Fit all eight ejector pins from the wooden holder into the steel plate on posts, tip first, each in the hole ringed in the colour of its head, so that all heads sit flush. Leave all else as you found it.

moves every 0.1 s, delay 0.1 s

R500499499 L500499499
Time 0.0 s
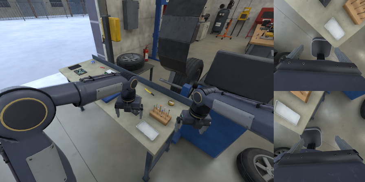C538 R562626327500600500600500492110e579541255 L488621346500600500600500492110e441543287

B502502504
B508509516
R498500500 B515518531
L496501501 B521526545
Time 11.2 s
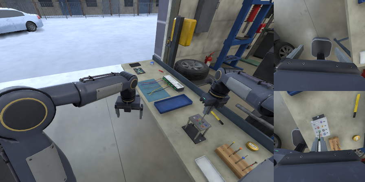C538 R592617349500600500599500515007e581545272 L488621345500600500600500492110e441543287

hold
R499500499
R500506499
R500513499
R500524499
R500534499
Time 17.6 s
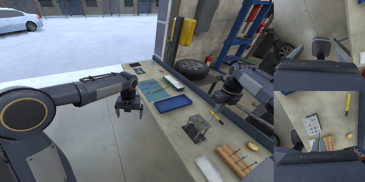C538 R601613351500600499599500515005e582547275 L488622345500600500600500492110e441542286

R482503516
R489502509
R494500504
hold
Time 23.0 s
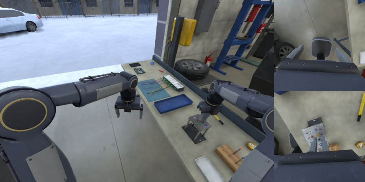C538 R600635349500600500599500515015e584548275 L488622345500600500600500492110e441542286

R528501454
R528503455
R528503455
R527503454
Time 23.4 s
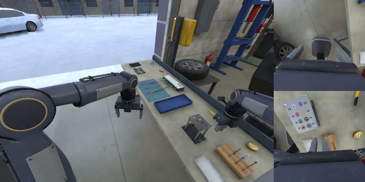C538 R612636330500600500599500515015e585545262 L488621345500600500600500492110e441543287

R527506455
R520514467
R513520479
R505519489
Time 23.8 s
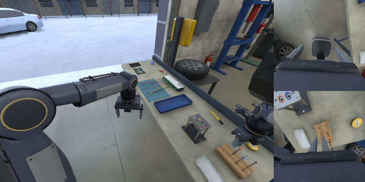C538 R623641314500600500599500515015e586544257 L488621346500600500600500492110e441543287

R501514496
R499507499
hold
hold
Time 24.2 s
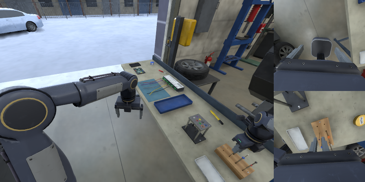C538 R624646312500600500599500515015e587544258 L488622346500600500600500492110e441543287

hold
hold
hold
R499499500
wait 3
R499499499501500500485
hold
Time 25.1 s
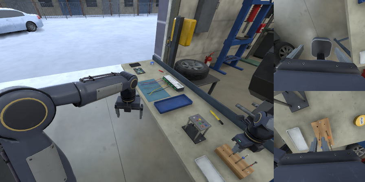C538 R623646312500600500599500515015e587544258 L488621346500600500600500492110e441543287

hold
hold
hold
hold
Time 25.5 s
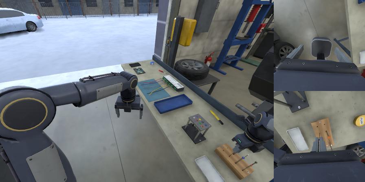C538 R623646312500600500599500515003e587544258 L488621346500600500600500492110e441543287

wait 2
R499491499
R499481500
R499467500
R498458502
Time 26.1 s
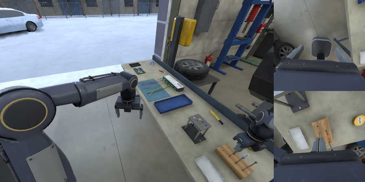C538 R623641313500600500599500515003e585543255 L488621346500600500600500492110e441543287

R493455509
R487458518
R482466527
R478473535
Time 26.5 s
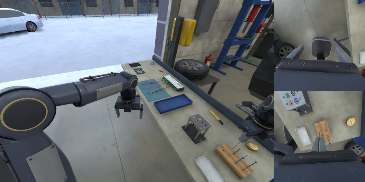C538 R620622319500600501599500515003e583542253 L488621346500600500600500492110e441543287

R476477538
R475479538
R474485539
R474492541
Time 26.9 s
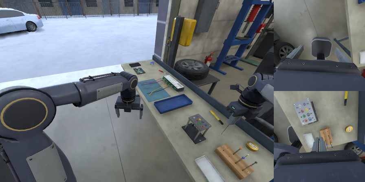C538 R609612335500600500599500515003e584544263 L488621346500600500600500492110e441543287

R474499541
R474503541500499500500
R478505535
R481504528
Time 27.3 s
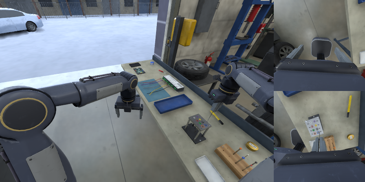C538 R599612353500600500599500516003e582549278 L488621345500600500600500492110e441542286

R486503519
R491501512
R496500505
hold
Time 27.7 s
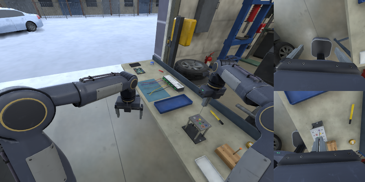C538 R593614361500600500599500516003e581551284 L488621345500600500600500492110e441542286

hold
R500499499
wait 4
R499501499
R499504500
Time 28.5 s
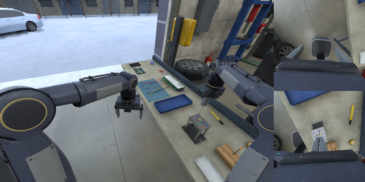C538 R593614361500600500599500516003e581551284 L488621345500600500600500492110e441542286

R499507500
R499507499
hold
R500500499
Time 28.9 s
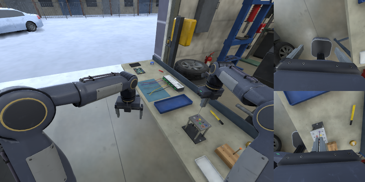C538 R593617361500600500599500516003e581551284 L488621345500600500600500492110e441542286

hold
hold
R499506499
R500514498
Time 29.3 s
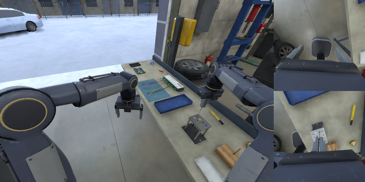C538 R593618362500600500599500516003e581551284 L488621345500600500600500492110e441542286

R500525498
R500533498
R499536499
R499534499
